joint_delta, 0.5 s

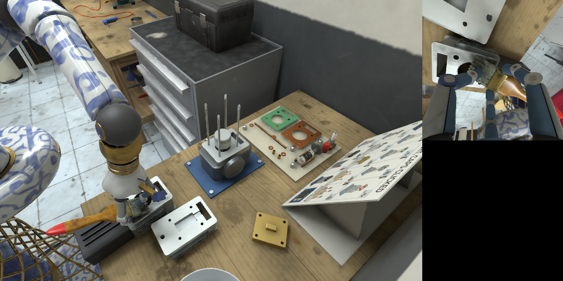R joints -1 56 -64 102 42 66 105, 344 -311 114, -24 3 -97, -97 5 25, 45, tips 0 -28 147, 30 10 149, -30 11 148. Torso joints 577. Base. Camera 384 -653 622, 35 58 -73, 83 -56 -4

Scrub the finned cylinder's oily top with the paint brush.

R527582527276520614628486i473496490m527495490 B500500500
